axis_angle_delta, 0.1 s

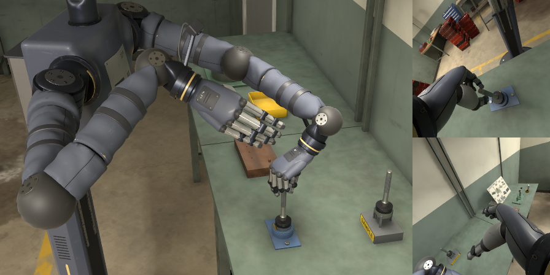R 509 -251 506, 63 50 -60, 64 -76 3, 96, tips 15 -12 123, 21 106 124, 4 106 125, -13 107 122, -28 104 102. L 538 -16 150, 0 1 -100, 86 50 0, 10, tips 15 -29 125, 15 -65 126, 6 -43 73, -10 -39 64, -21 -39 58. Base. Camera 634 -1154 1023, -21 82 -53, 97 22 -5

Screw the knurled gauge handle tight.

right position: 0.0 0.1 0.0
left position: 0.0 0.1 0.0; rotation: 0.00 0.00 1.00 19.5; gripper: 1.1; thumb: 0.0 -0.1 0.0; index: 0.1 0.0 0.0; middle: 0.0 0.0 0.1; ring: 0.0 0.0 0.2; little: 0.0 0.0 0.1
base: 0.0 0.0 0.0
